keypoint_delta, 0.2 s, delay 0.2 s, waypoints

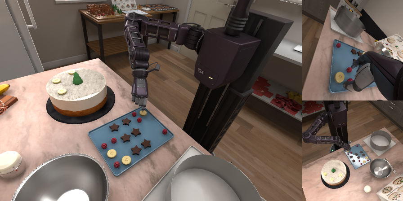R 12 465 499, 1 100 -4, 12 -4 -99, 26, tips 12 13 104, 13 66 105, 5 36 62, -8 34 55, -17 33 50. Base. Camera 527, 7 66 75, 99 -11 0

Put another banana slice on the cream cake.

R510525500500500505500500495t500500500i500499500m500500499r500500499l500500500 B500500500
